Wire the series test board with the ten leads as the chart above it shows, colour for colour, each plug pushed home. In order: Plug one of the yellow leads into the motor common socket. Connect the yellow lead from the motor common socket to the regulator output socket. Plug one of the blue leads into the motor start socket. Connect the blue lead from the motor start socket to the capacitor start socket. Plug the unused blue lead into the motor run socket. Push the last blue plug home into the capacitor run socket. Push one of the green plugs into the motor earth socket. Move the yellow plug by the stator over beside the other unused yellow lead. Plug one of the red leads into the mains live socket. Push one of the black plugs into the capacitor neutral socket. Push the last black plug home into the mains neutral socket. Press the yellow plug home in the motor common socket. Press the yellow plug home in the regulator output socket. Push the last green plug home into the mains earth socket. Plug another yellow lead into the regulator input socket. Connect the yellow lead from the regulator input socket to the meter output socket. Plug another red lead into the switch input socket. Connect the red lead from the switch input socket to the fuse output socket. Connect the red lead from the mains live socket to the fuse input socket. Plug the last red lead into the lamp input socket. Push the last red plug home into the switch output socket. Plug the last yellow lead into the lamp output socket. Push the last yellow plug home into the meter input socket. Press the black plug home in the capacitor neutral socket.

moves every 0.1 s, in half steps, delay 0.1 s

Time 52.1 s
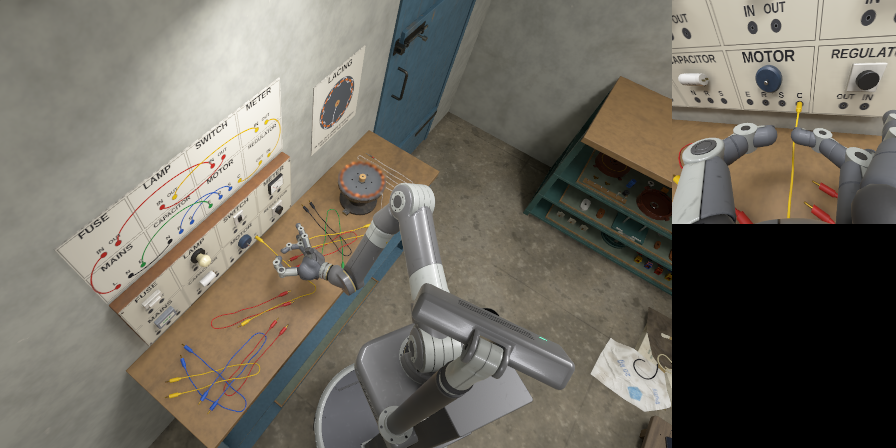C558 R478853432411522539542510590017t500479658i530624657m500519660r470621660e574747422

R517494457504466488500
R508498454506464487500r500502498e478456476
R503500452506464487500r500504496e469462476
R499500453506464487500
R494500453508464488500
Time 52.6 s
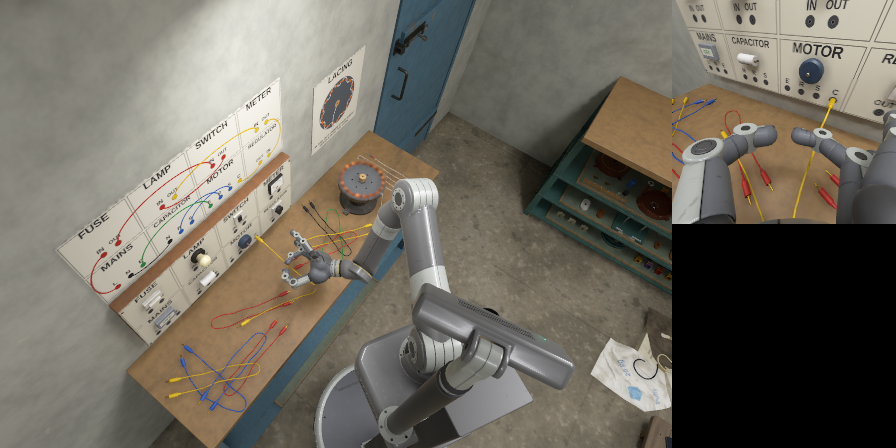C558 R483852419405531510512503599017t500479658i530624657m500519660r470622660e571734416

R487502456509466490500
R479506459511466489500
R472506462511466489500
R470506462512466491500
R468508463512466493500
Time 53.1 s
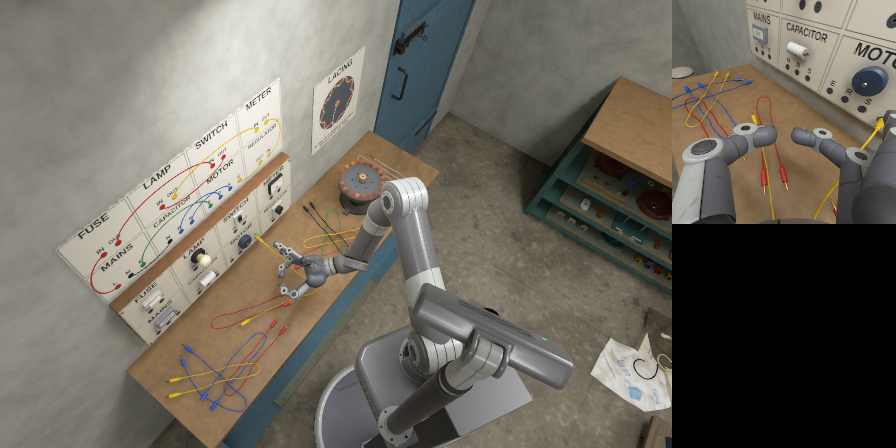C558 R479853406410540483479494598017t500479658i530624657m500519660r470622659e562729411

R466508464512466491500e447492474
R466510464512468491500
R466514464512470493500
R469530471509476494500
R470546479507484495500
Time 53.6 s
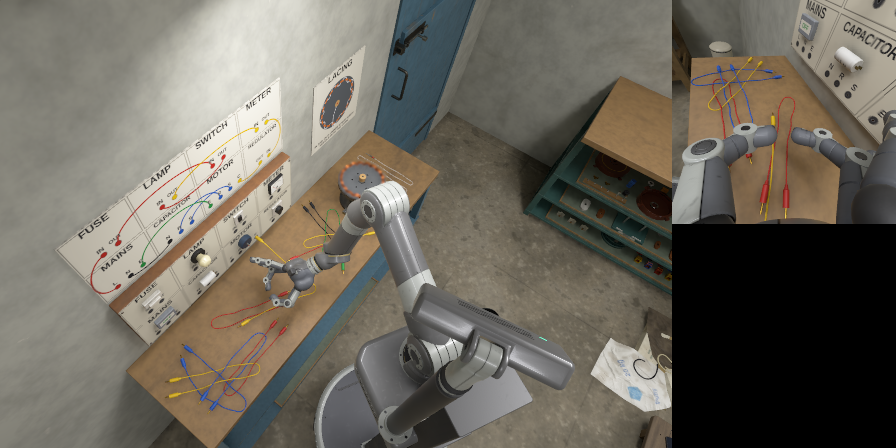C558 R470856395422549462450485585017t500479658i530624657m500519660r470622659e549728405

R470564484503490497500
R472572489502496499500
R474572493502498499500
R478564494
R484546493502500499500
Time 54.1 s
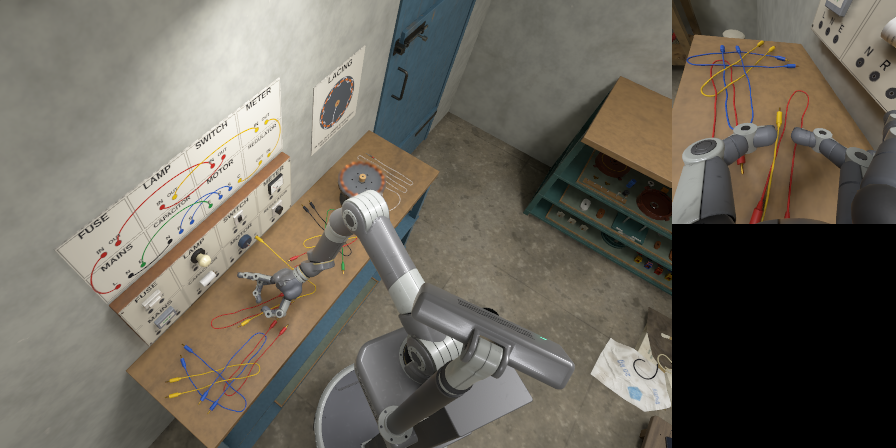C558 R462874391427552456441484579017t500479658i530624657m500519660r470622659e538743407

R490528497
R496512500
R498504501
hold
hold
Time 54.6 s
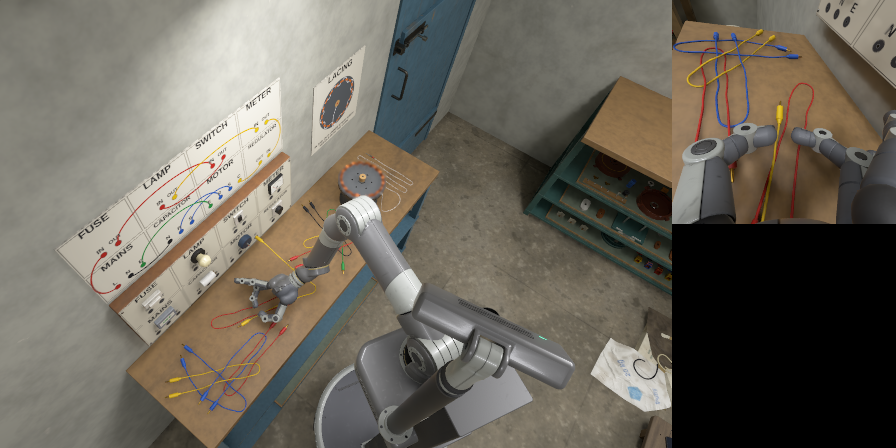C558 R460881390427552456441484579017t500479658i530624657m500519660r470622659e536750408

hold
R496502495
R487506488
R475514480e479514489
R466518475
R469520476
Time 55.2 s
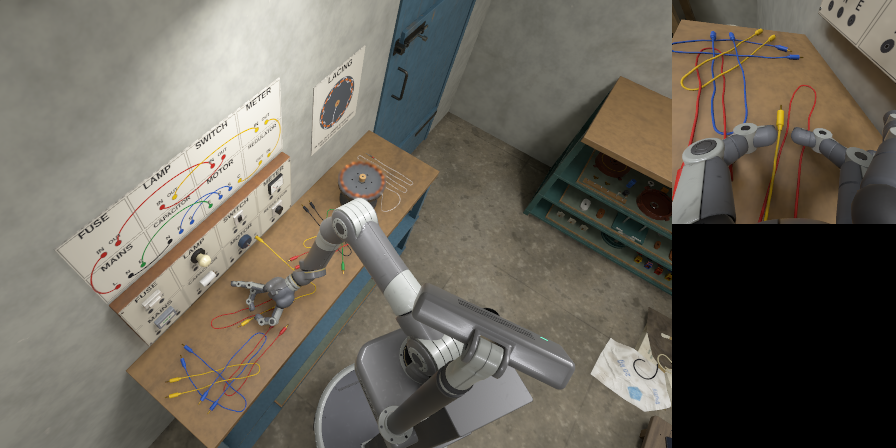C558 R456883387427552456441484579017t500479658i530624657m500519660r470622659e533752407

R476520482
R487520488
R494518496
R497514499
R500510500
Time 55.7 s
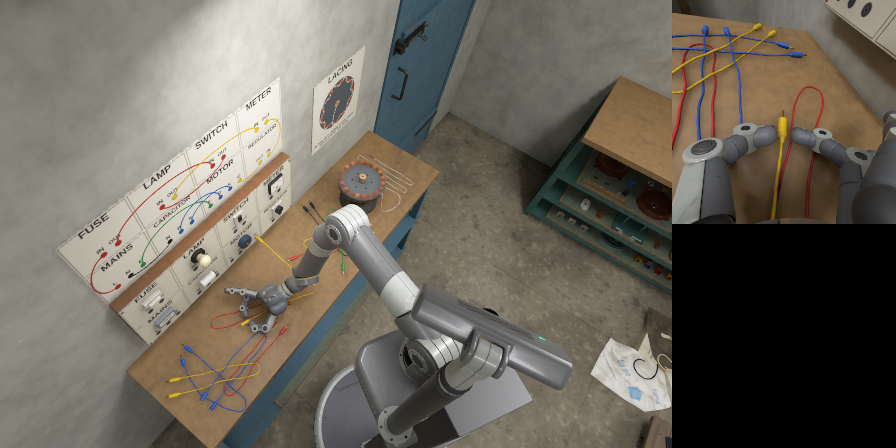C558 R451889383427552456441484579016t500479658i530624657m500519660r470622659e529757406

Rr500505495
R500506500
Rt500499500r500506495
hold
Rt500504500m500496500r500502498
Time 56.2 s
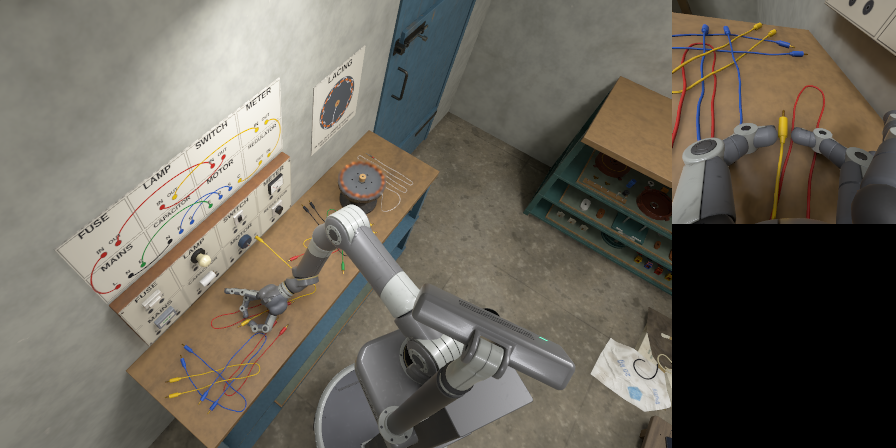C558 R451889383427553456441485579016t500480657i530624657m500519660r470625657e529758406

Rm500495500r500499501
Rt500504501m500495500
Rt500504500m500495500
Rt500504500m500495500
Rt500504500m500499500
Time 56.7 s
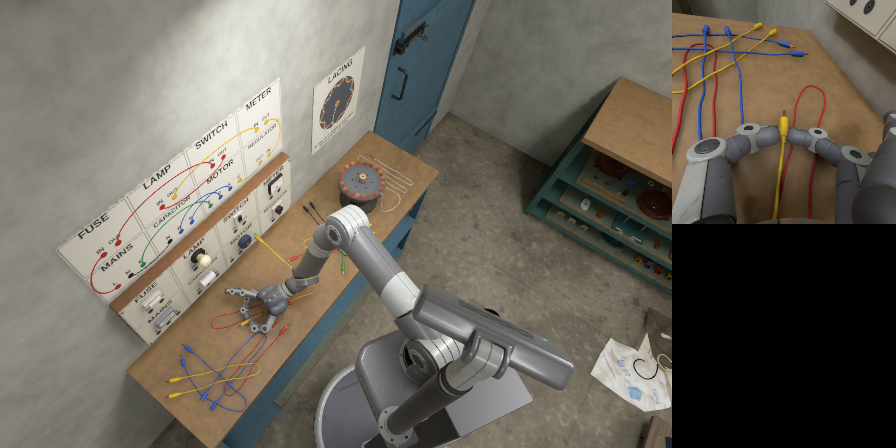C558 R451889383427553456441485579007t500483658i530624657m500513660r470625656e529758406

Rt500500499m500499500
Rt500505496i500497503m500490494r500497503
Rt500510493i500495504m500481488r500494506
Rt500515491i500493506m500476483r500492506
R501504502i500492506r500492507
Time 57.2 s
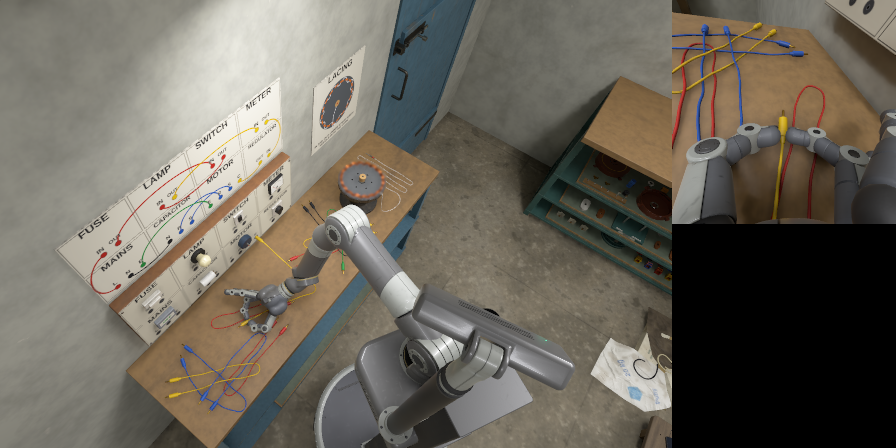C558 R451889383427553456441484579005t500484658i530621660m500512660r470622659e529758406

R501502502t500516490i500492506m500475483r500492506
R503496501i500492506
R513490499i500492505r500489508
R528484495i500492505
R548482496i500492505r500497502
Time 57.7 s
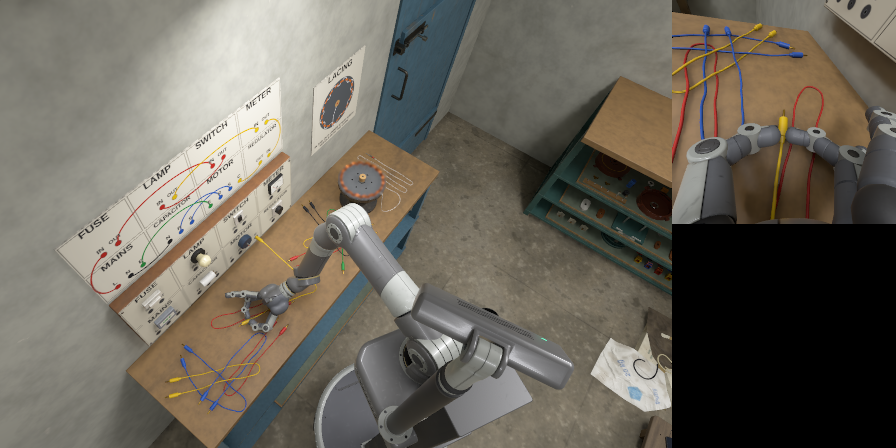C558 R453887383427553457441483579005t500484658i530609669m500512660r470609670e530756406

R563480497i500492505
R567474495498502501500t500515491i500492504m500477485r500503498
R562466495498506501500t500516490i500492504m500475483e533460507
R548456490497512499500i500494503e530452499
R526450485496516500500e528450495
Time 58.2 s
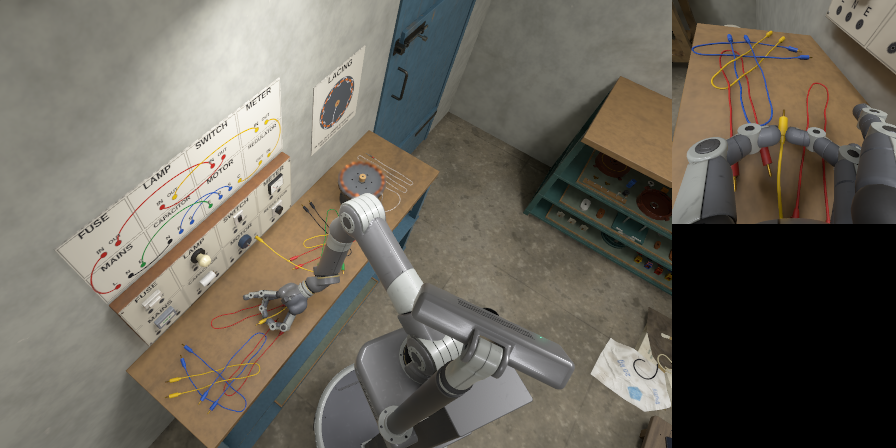C558 R469880382425552460445484582005t500484658i530597675m500512660r470604673e538747409

R495458481496520501500e514464492
R465470475496522501500t500515491m500477485r500503498e495478487
R436480469496524500500t500513492i500499500m500479487e477492481
R421486462496526500500t500511493i500498500m500483489e463500476
R417486457496528501500t500509494m500485491e454504471
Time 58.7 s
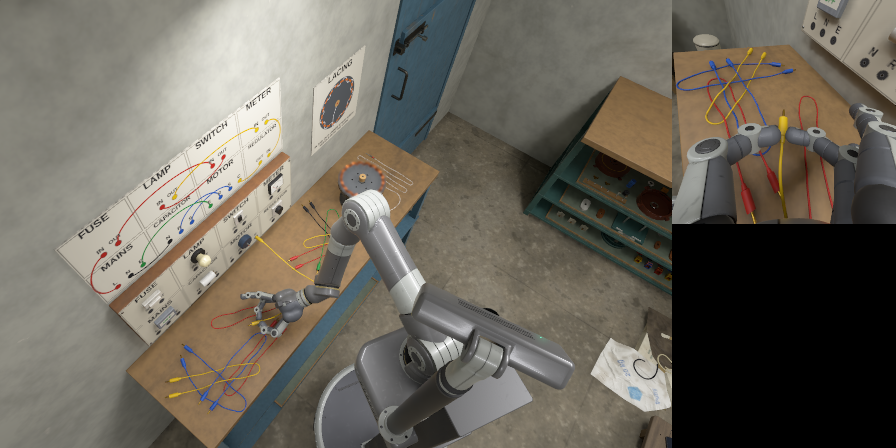C558 R461870375418551474463487592005t500484658i530594677m500512661r470604673e539739406

R421484458496528501500t500511493i500501500m500483489e452502465
R437482471496528501500t500512492m500480487e459500467
R459480488496528501500t500514491m500478485
R496482517496526501500t500515490m500476483
R526482544499526503500m500477484
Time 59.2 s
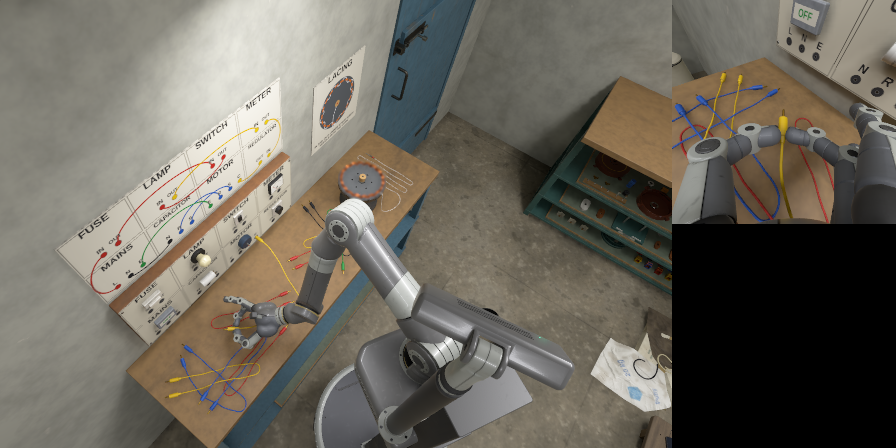C558 R444865369414550494488491599005t500484658i530594677m500512661r470604673e529738397

R547482559499528503500t500511493i500497501m500482488r500502499
R556480566497528503500i500498500m500483489e541486523
R559482569497526503500t500512492i500499500m500480487r500503498e544488524
R560484571497528503500t500514491i500502499m500478485e546490525
R557484574497528503500t500515490m500476483e546492523
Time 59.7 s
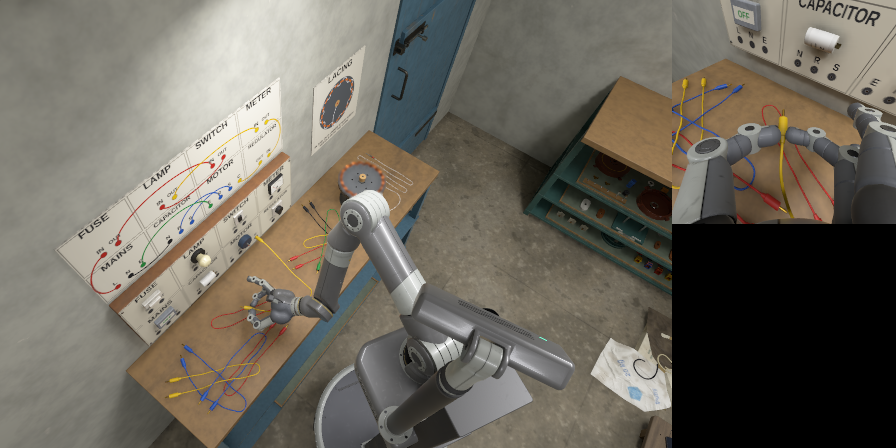C558 R459860387414548515514494599005t500484658i530592677m500512661r470606671e538734402

R555488575497528503500t500516490m500475483e543494522
R551492581498528505500t500515490m500477484r500499500e540498521
R550496584498526505500m500476483
R548496584499526503500t500512492i500499501m500480487r500497502
R548496584499526503500t500509494i500497501m500486491r500493504
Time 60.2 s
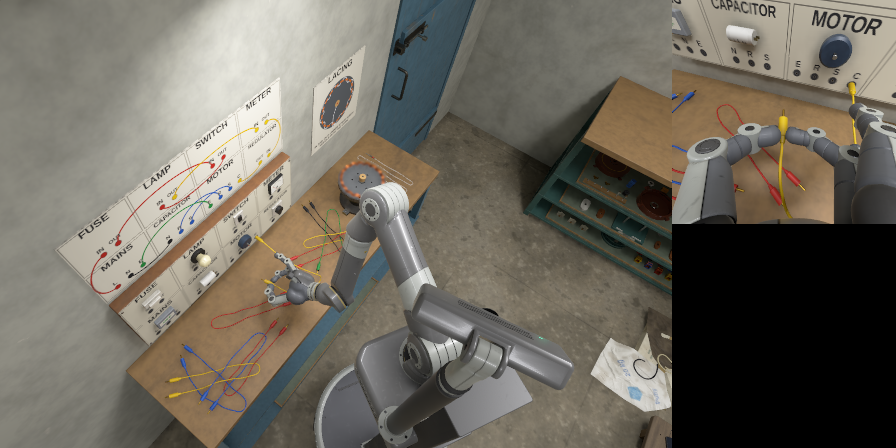C558 R473858410419546536539498592005t500484658i530594676m500512661r470606671e550733408

R546496585499524503500t500508495i500498501m500486492r500494503
R547496587499522503500i500501500m500487492r500499501
R549494586499518503500r500499500e535492508
R546496585501512502500r500500499e532490505
R535502585500508500500r500502498
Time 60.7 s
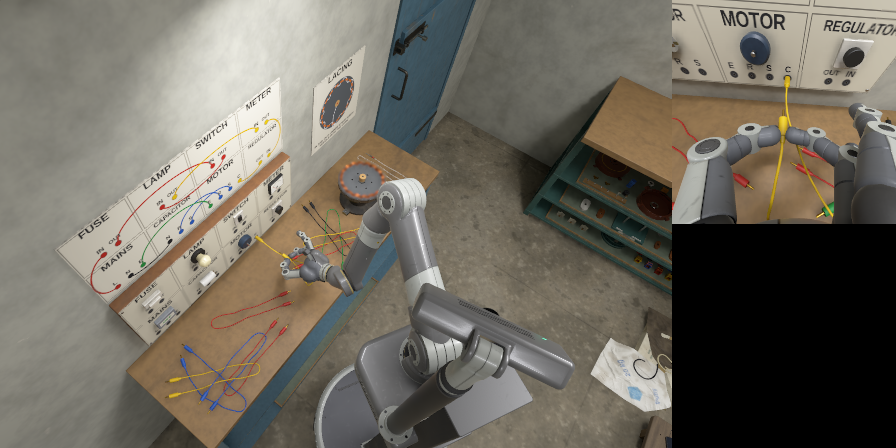C558 R486856434426545551557500582005t500484658i530594677m500512661r470600675e562731412

R521506586r500498501
R503512585i500500499m500486492r500495502
R486518579t500510494i500501499m500484490r500495502
R472518567t500512493m500481488r500497501e485524510
R467514554t500513492m500479486r500498501e476520505
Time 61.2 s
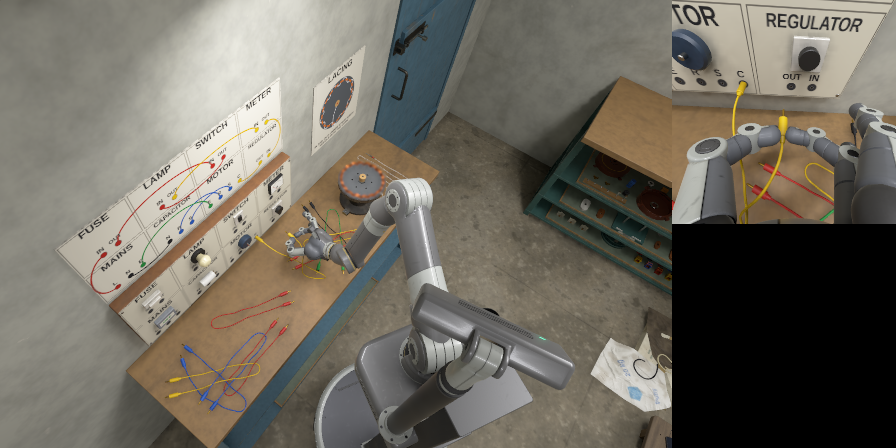C558 R488860457428545552559500581005t500484658i530594676m500512661r470596676e567734415

R464510540t500514491m500477484
R464506529t500516489m500475482
R472504517t500516490
R483502511
Rt500515491i500499500m500477484
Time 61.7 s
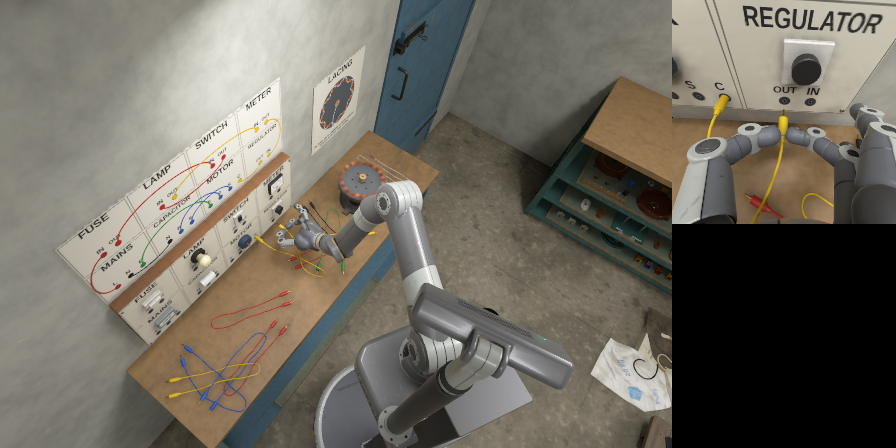C558 R479862466428545552559500581005t500484658i530595676m500512661r470595676e562738416

R498500501t500511493i500497501m500482488r500497501
Rt500508495i500496502m500487492r500496501
Ri500499501r500498501
Ri500501500r500501500
Ri500502499r500502499
hold
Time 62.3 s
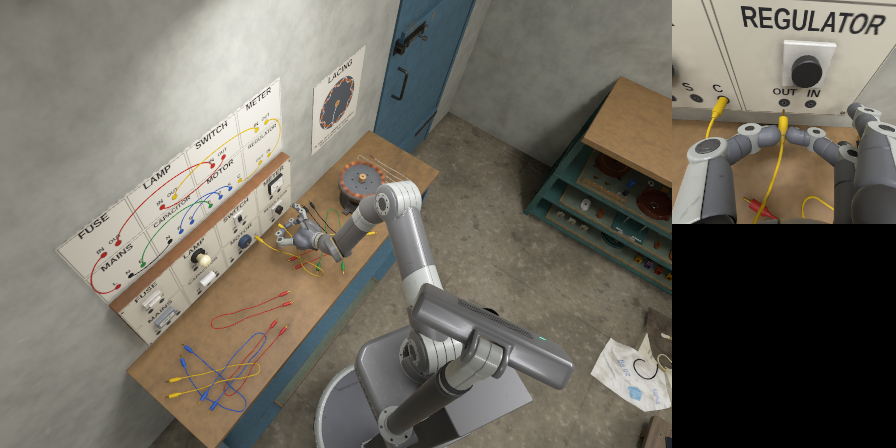C558 R478862467428545552559500581005t500484658i530593677m500512661r470593677e561739416

R497500503
R491500506
R490500506
R491500506
R493500505
R493500505
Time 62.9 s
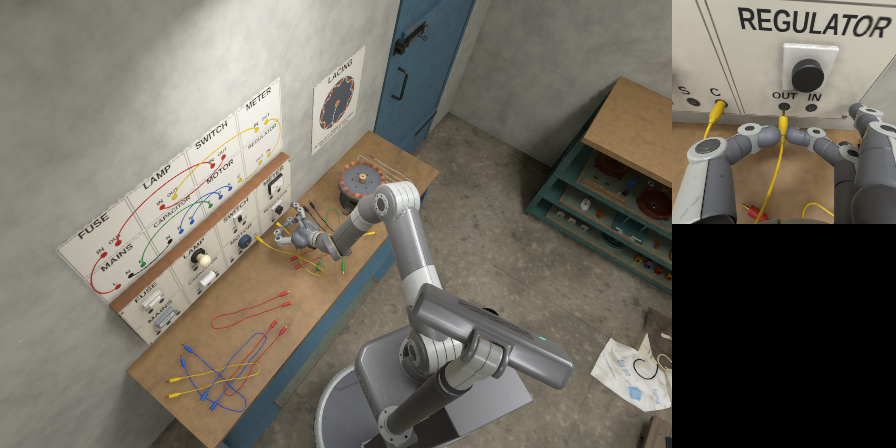C558 R476862468428545552559500581005t500484658i530594677m500512661r470593677e560740416

R491500506
R495498504506500509500
R498498501515500522500
R501498502522500528500t500509494i500501500m500485491r500501500
R501498502522500528500t500511493m500483489e528576532
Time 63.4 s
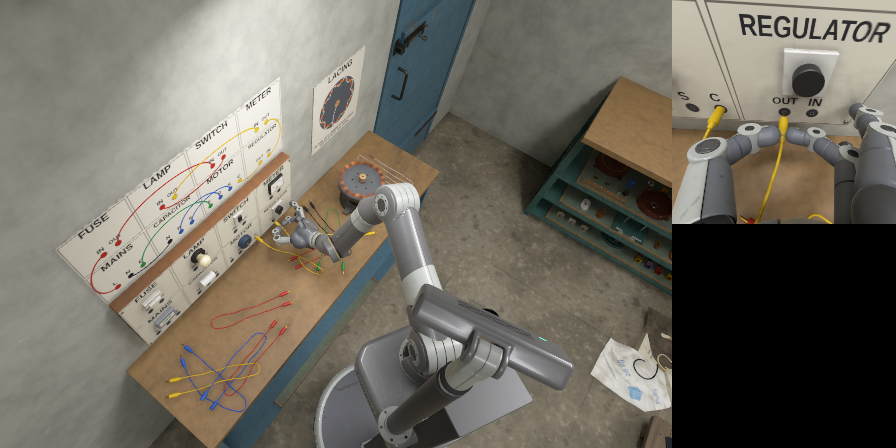C558 R475862469425537555559500581005t500484659i530594677m500512661r470593677e562745419

R500496500522500528500t500512492m500480487
R498496501522500530500t500514491m500478485
R499498503515500522500t500515490m500476484
Rt500516490m500475483
R498498501t500514491m500477485
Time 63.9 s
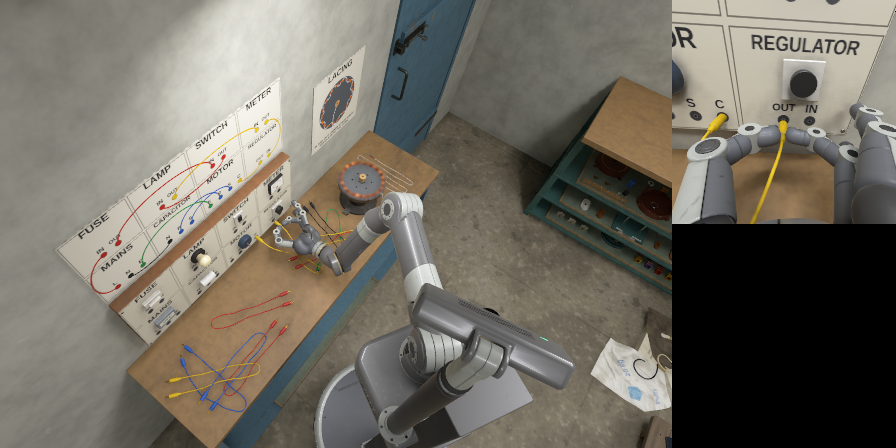C558 R475861469420508559559500581005t500484658i530595676m500512661r470594676e569764426

Rt500516490m500475483
hold
hold
R493500505499500498500
R488500509496500495500
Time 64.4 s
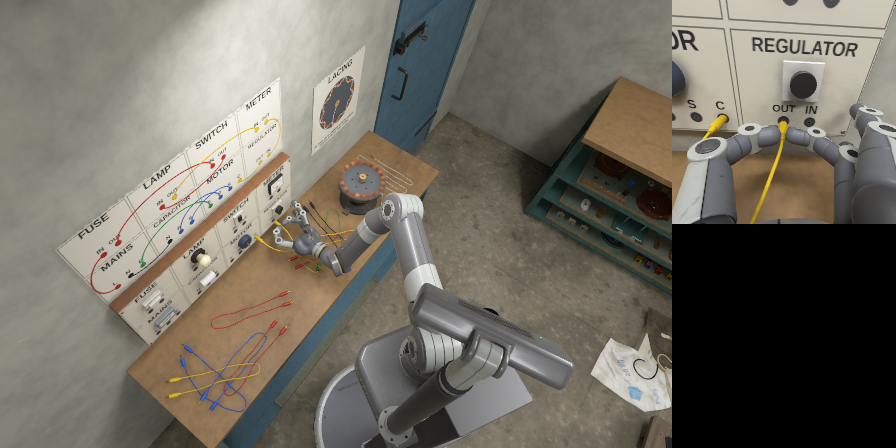C558 R475861469419507559559500581005t500484659i530595676m500512661r470594676e570765426

R485498512495500493500
R485498512495500493500
R482498514495500493500
R478498515495500493500
R480498514
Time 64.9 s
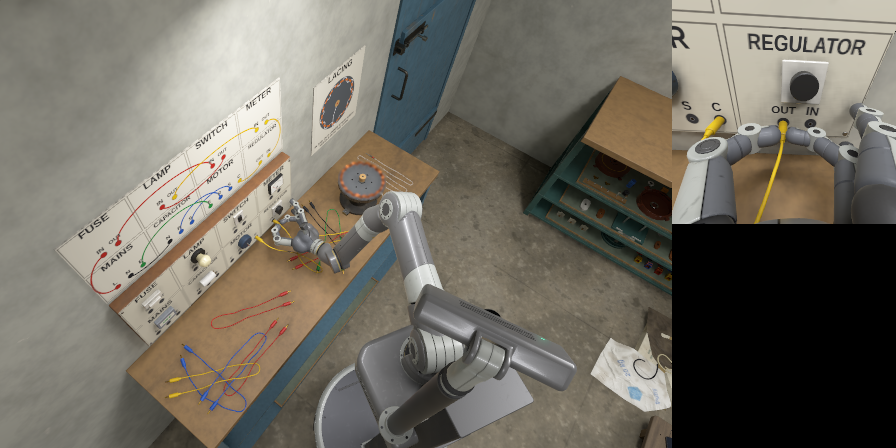C558 R473861471420513558559500581005t500484658i530595676m500512660r470594676e567761425

hold
hold
R488500509t500510494m500484491
R490500506t500502499m500497499
R493500505t500499500m500501500
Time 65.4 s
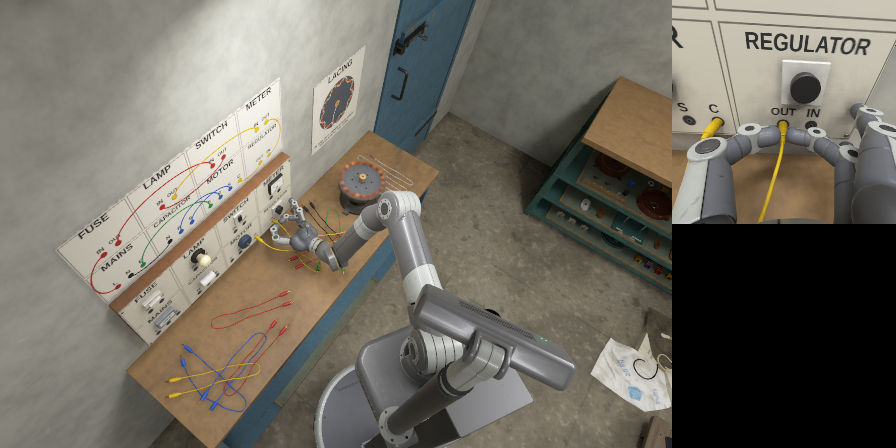C558 R472861471420515558559500581005t500484658i530595676m500512660r470594676e566759424

R496500501t500497500m500502500
R500500500t500495500m500504500e495494498
R503500497t500494500i500505497m500506500r500506497
R508498493t500497500i500512494r500516491
R515496490i500523486r500520489
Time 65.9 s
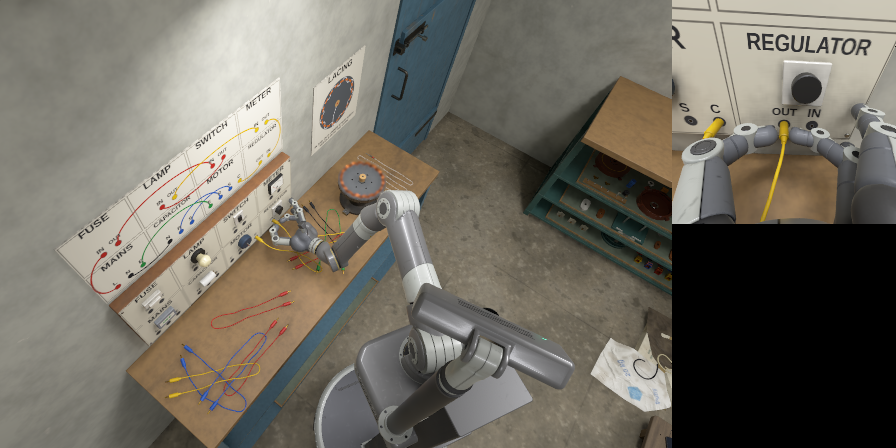C558 R472861470420515558559500581015t500479658i530598675m500517660r470597675e565759424

R527490481i500520487r500519487
R537486473500498500500i500515489r500514489
R546482463499494498500i500508493r500509492
R552480452499488496500i500505496r500506495e532462494
R557480443500482496500e533454491
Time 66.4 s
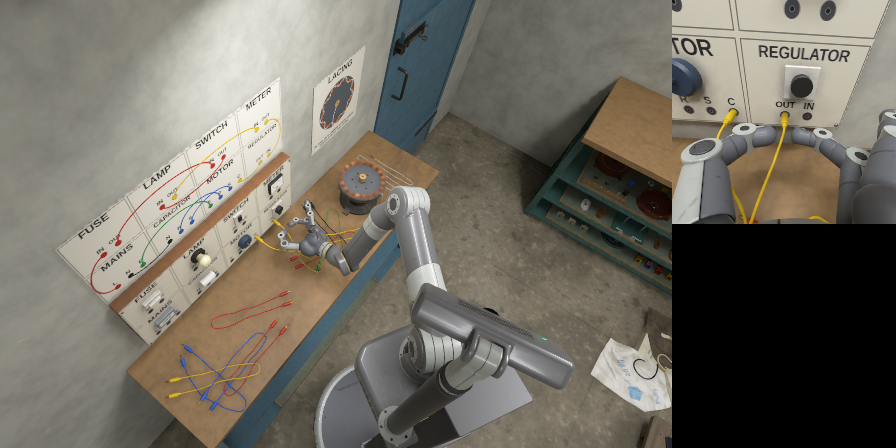C558 R482857463419517556557500582018t500478658i530622659m500519660r470622659e572754424

R558480434500476496500r500502499e532456489
R547482428499472496500e523456487
R530486424500470494500
R505492419500468494500
R482496415500468494500i500500499
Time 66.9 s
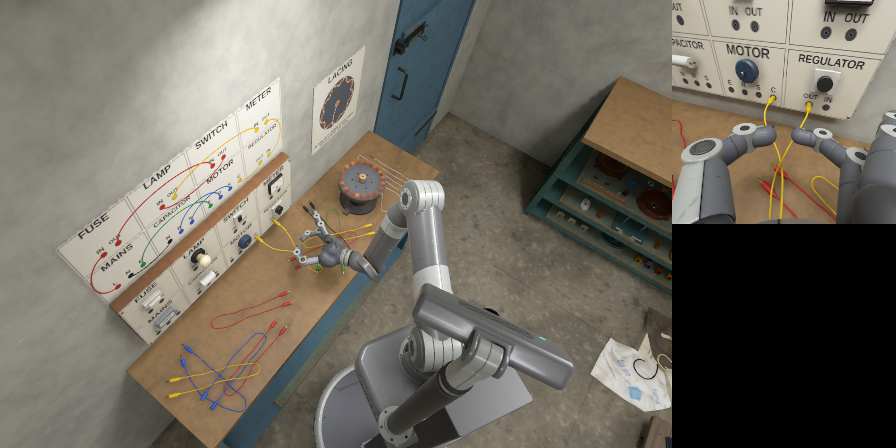C558 R494852443409521536536497593018t500479658i530624657m500519660r470625657e578742421

R468500414501466491500
R461500410501466491500i500502498e452476482
R461500410501466491500e447478480
R461500410502466493500e446480478
R458500414503466492500
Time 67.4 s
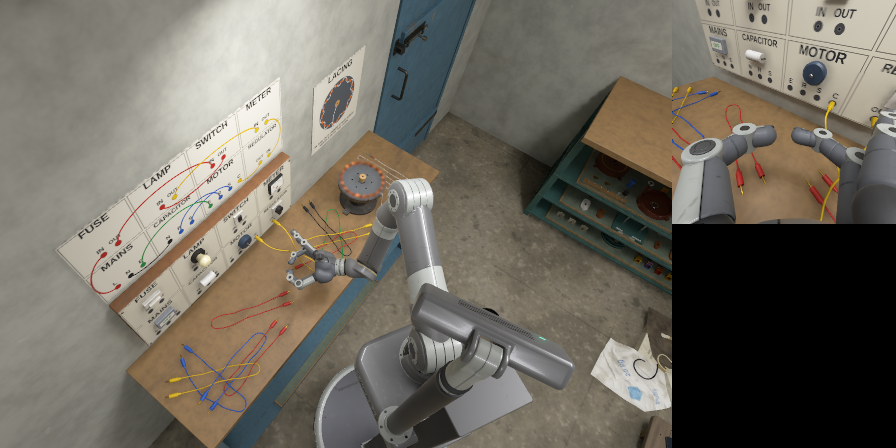C558 R485852418404528506505495600018t500479658i530623659m500519660r470625657e569736417

R455502417503466492500
R451504418503466492500
R448506422503468492500
R447506424504468494500e439492470
R448506422504468494500
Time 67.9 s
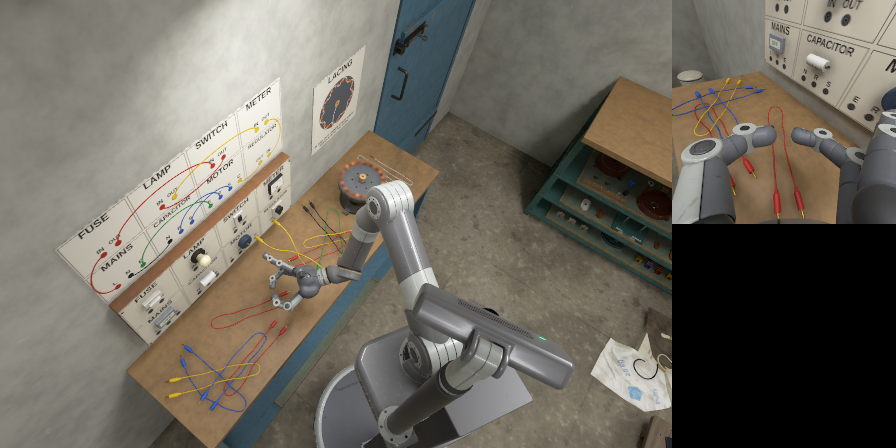C558 R472853394409535478474492596018t500479658i530623658m500519660r470625657e554732410

R448506422506468493500
R448506422506468493500
R446504422506468493500
R445506421507468495500e442498456
R447506420507468495500e441502454
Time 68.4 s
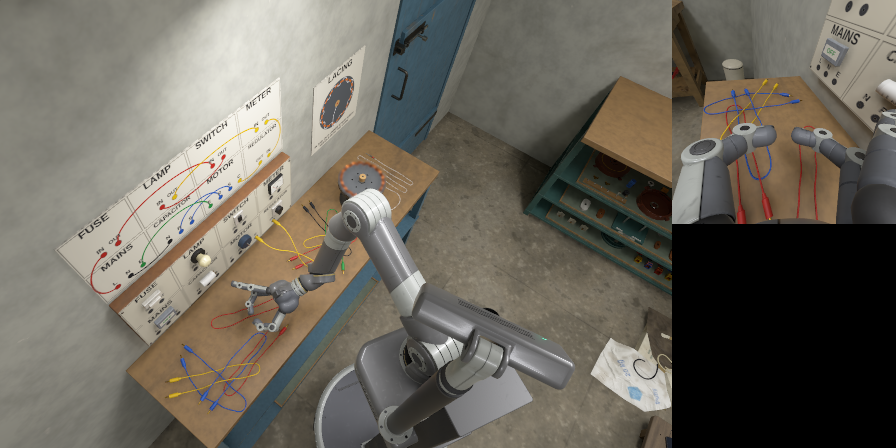C558 R458855371422541453445489583018t500479658i530623658m500519660r470625657e538731401

R448506422507470495500e446504455
R448504422507470497500e448506454
R448506422507468497500e450508455
R448506422507468497500e449512451
R449510424507472497500
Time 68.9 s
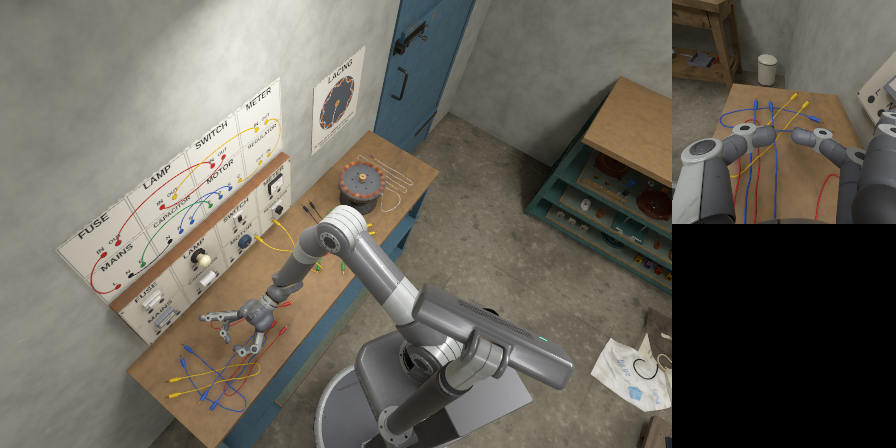C558 R443858349440547435422486561018t500479658i530623658m500519660r470625657e523733388

R452522433508474499500
R459534445506478500500
R466552464504484499500
R472566477502488499500
R478570483503492501500
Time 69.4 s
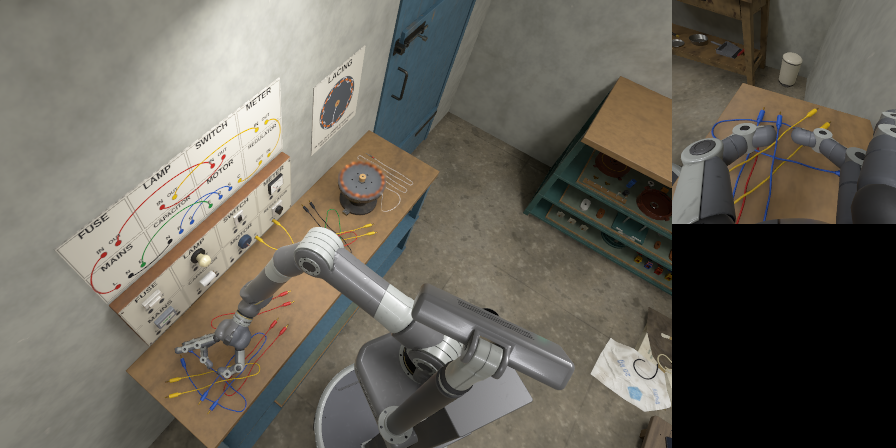C558 R432868333456551426411485542018t500479658i530623658m500519660r470625657e510743377

R482564488503494501500
R488546492503496501500
R491526495502498499500
R497512497
hold
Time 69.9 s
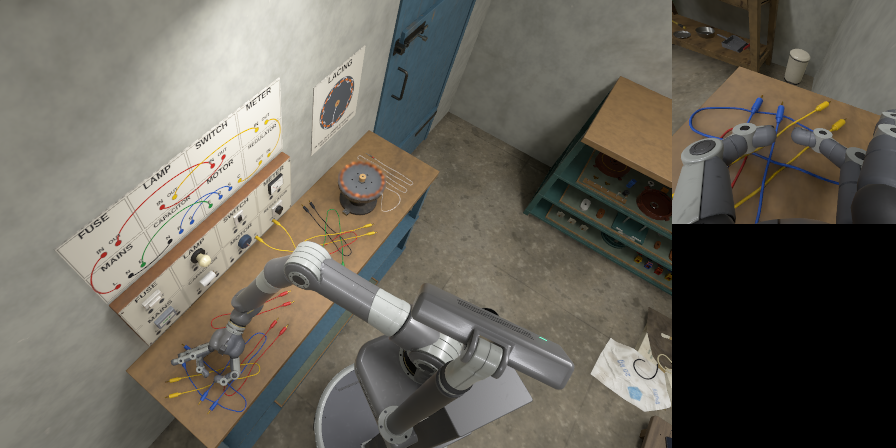C558 R428881330461552424408485537018t500479658i530623658m500519660r470625657e504758375

hold
hold
R500500500
hold
R498502494
R495504487500498500500
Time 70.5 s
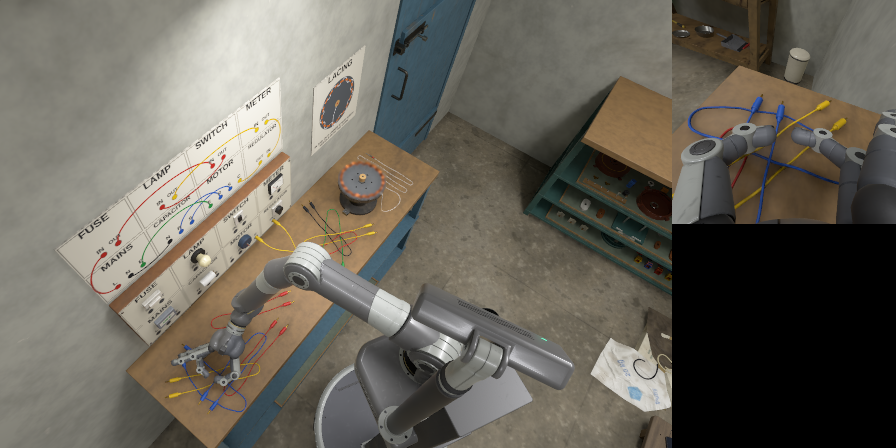C558 R428881330460552425409484537018t500479658i530623658m500519660r470625657e503759375

R491508478
R488512468
R488516464501498502500
R489516466
R491516476
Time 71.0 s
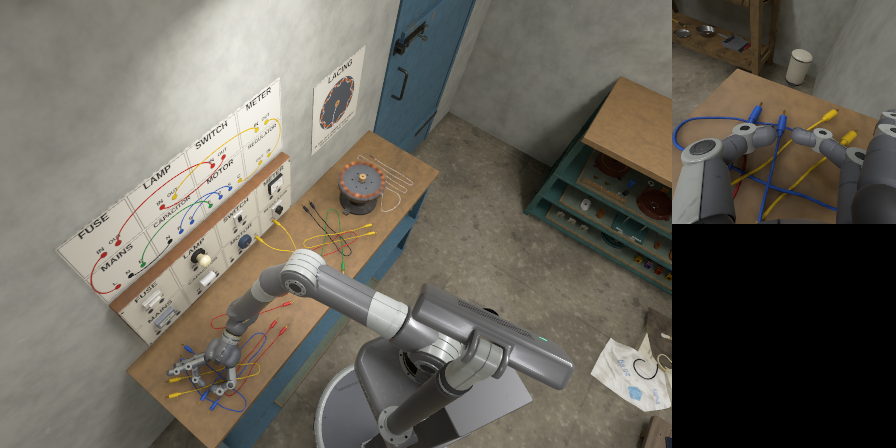C558 R425884322461552424408484536018t500479658i530623658m500519660r470625657e501762372

R495518483500500500500
R498518490
R499514496
R500510500
R500508500
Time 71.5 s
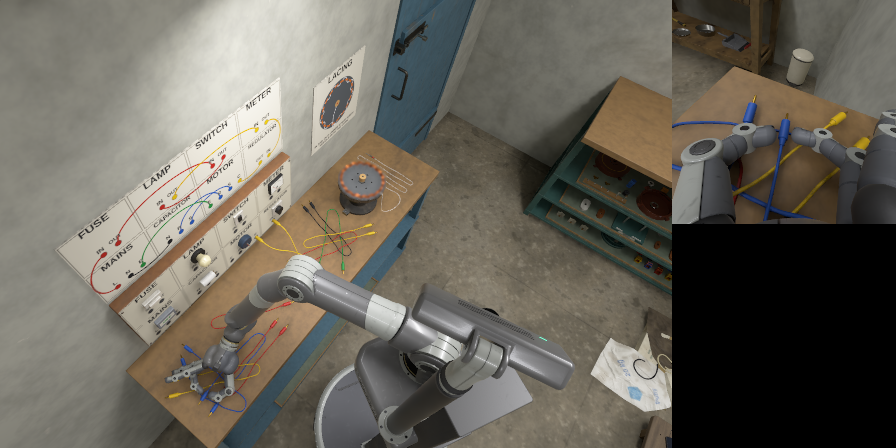C558 R424888319462552424408484535018t500478658i530623658m500519660r470625657e499766370

hold
hold
hold
Rt500501500
hold
hold
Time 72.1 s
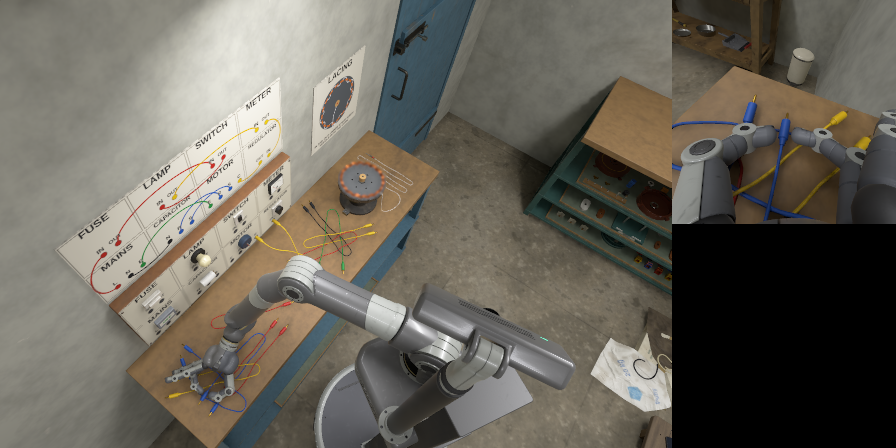C558 R424889319462552424408485535018t500479658i530623658m500519660r470625657e499766369

hold
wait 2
Rt500504500i500501499m500496500
Rt500505500m500495500
R498508501m500495500
Rt500505500i500502498m500495500
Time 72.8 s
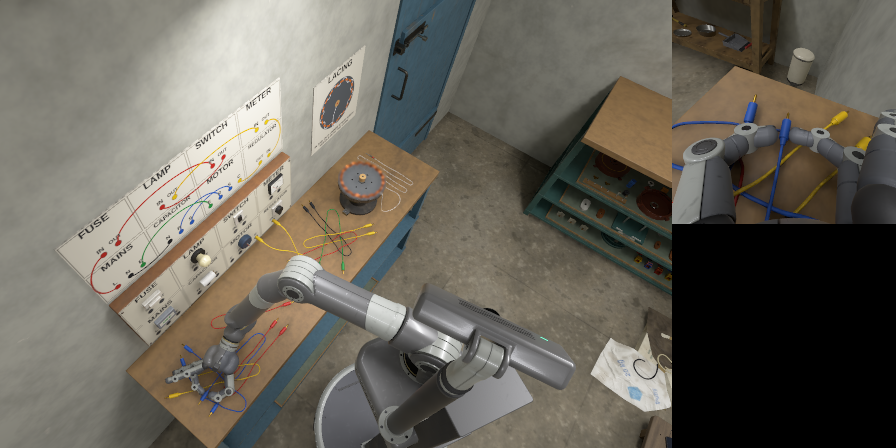C558 R425889319462553424408485535012t500481658i530622659m500516660r470625657e499766369

Rt500499500m500495500
Rt500503498i500502498m500495497
Rt500510494i500499501m500486491r500496503
Rt500516491i500496504m500478485r500493506
R499504503t500516491i500493506m500477485r500492506
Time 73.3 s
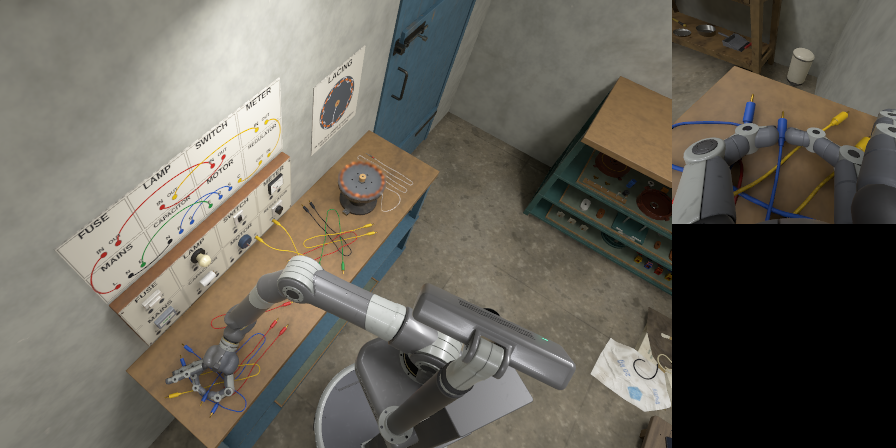C558 R424889319462553424408485535006t500482657i530621661m500511659r470623659e499767369

R501496502i500492506r500492506
R500488500t500516491i500492506r500492506
R500480500t500516491i500493505m500476484r500492506
R500478500t500513493i500493505m500480488r500492505
R500486500t500510495i500494504m500485491r500492505
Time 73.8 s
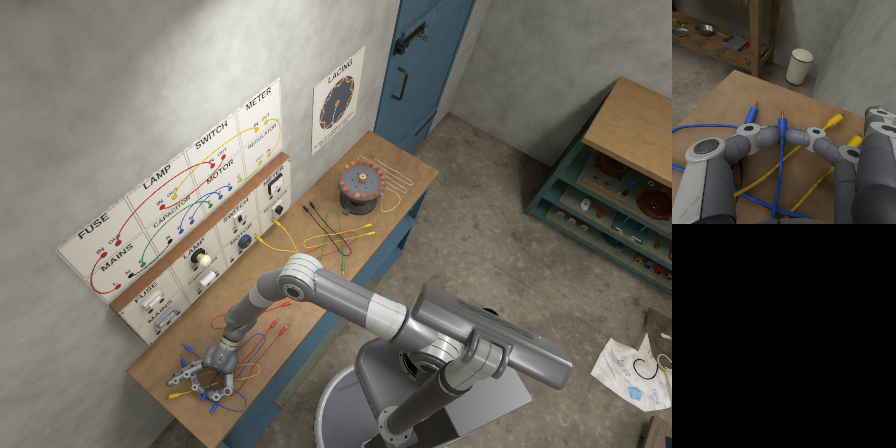C558 R424886319461552424408484536005t500483658i530609669m500512660r470612667e500764370

Rt500508496i500497502m500488493r500492505
Ri500500499r500492505
Ri500502499m500487492r500492505
Rt500510495i500500499m500484491r500492505
Rt500512494i500496502m500482489
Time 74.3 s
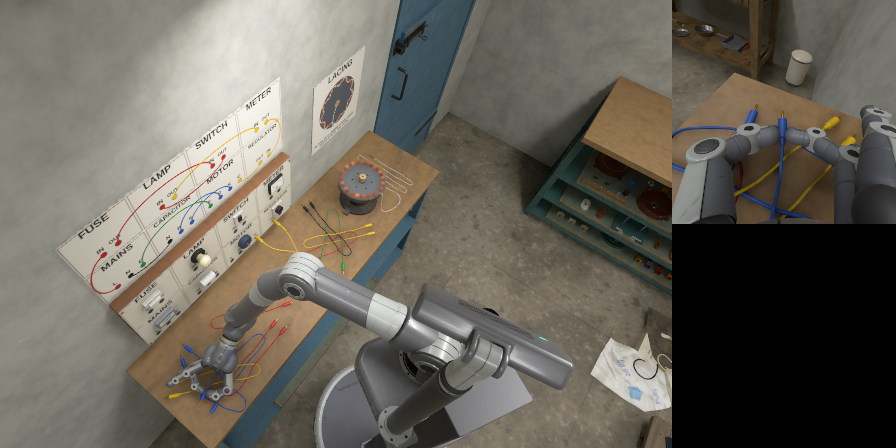C558 R424884319461552424408483536005t500483658i530607671m500512660r470604672e500763370

R502500499t500513492i500497502m500480487r500495503
Rt500514491i500495503m500477485r500497502
Rt500516490i500496502m500475483
Ri500499500r500498501
R502500499i500499500r500499500
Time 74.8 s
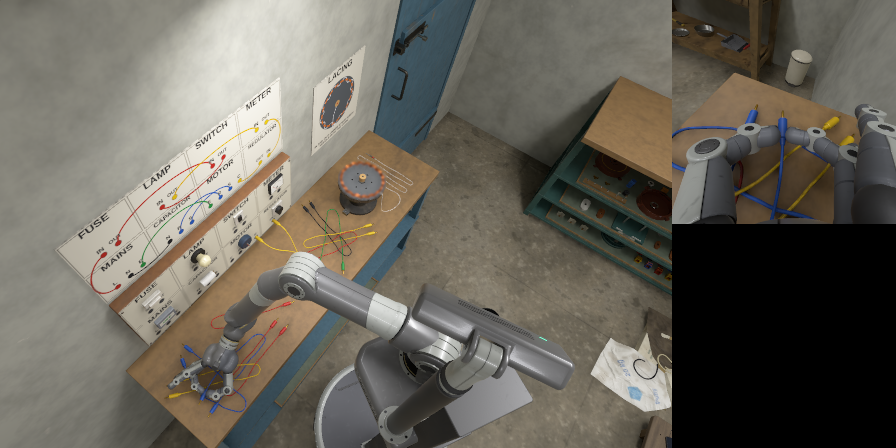C558 R424884319461552424408483536005t500484658i530600675m500512661r470603673e500762370

R504494500i500498501
R510482503i500497501r500497501
R516466509496500500500t500514491i500496501m500477485r500495502
R525452514492502501500t500511494i500496502m500482489r500494503
R532444526486504503500t500508495i500494502m500486492r500493503
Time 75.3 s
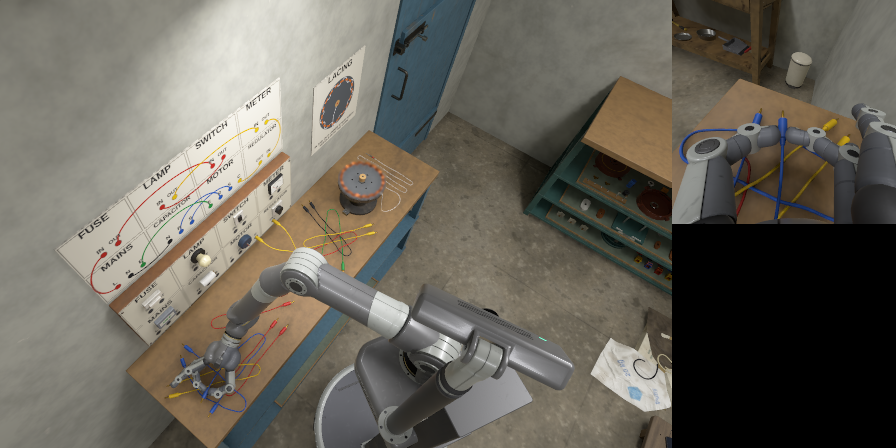C558 R427879320461551423408484536005t500484658i530596675m500512661r470599674e502759371

R539438539481506505500i500497501
R541436549475508508500t500510494i500499500m500484490
R542436552471510509500t500511493m500482488r500499500
R543436554469512510500t500513492i500502500m500479486r500501500
R542436552469510510500t500514491m500477484
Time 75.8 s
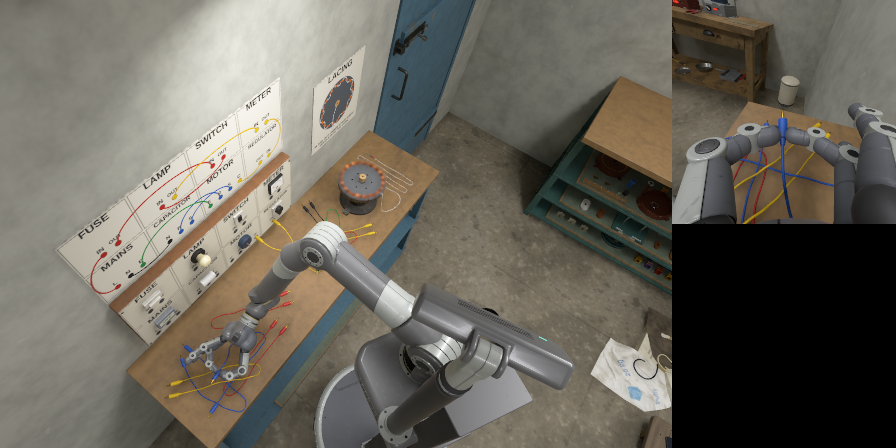C558 R437861332451532419413487547005t500484658i530593677m500512661r470593677e513751386

R541436550470510512500t500516490i500501500m500475483
R538434547469512514500e557506557
R530428538469512514500
R521424526471512514500
R511420513472512515500
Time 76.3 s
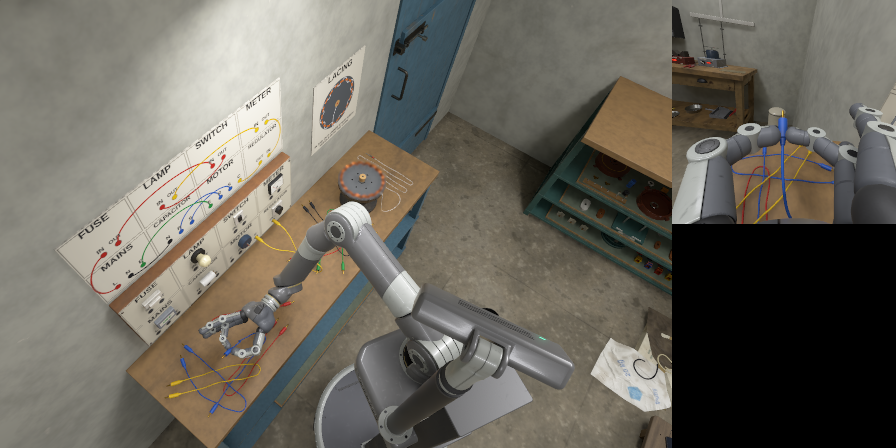C558 R447842344440504420420492560005t500484658i530595677m500512661r470595677e529749403

R506416504472512517500
R503412501473512519500
R500410500475514518500
R502412499475514518500
R502412499475512518500e531504520
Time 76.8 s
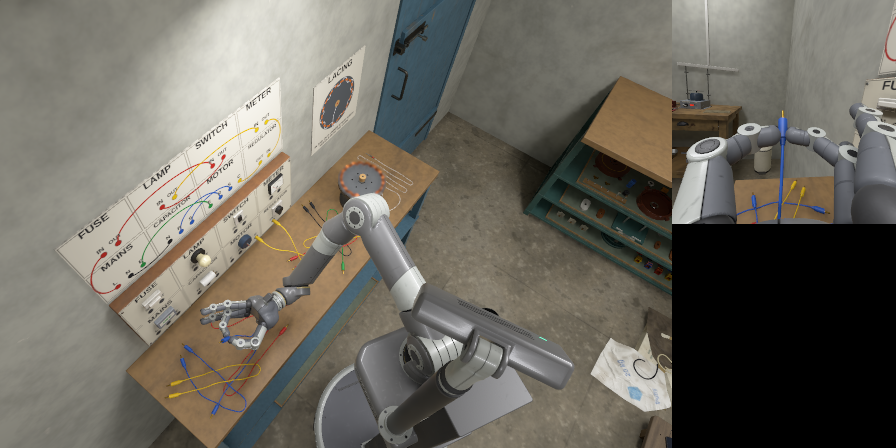C558 R448817345432477431429497571005t500484658i530595677m500512661r470595677e541748411

R500412500479512517500e527496513
R499410498484510515500
R500410500487508511500
R500410500490504508500
R502410499495502504500
